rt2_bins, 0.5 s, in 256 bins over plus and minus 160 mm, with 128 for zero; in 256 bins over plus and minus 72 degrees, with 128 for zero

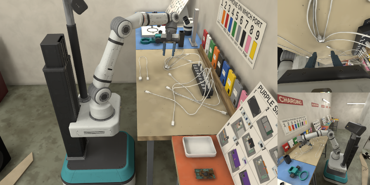R 483 165 88, -14 -63 -77, 94 -32 9, 46. Base. Camera 280 -1175 772, 1 81 -59, 100 -2 -1

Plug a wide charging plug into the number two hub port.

0 125 128 88 121 138 135 149 128 128 128
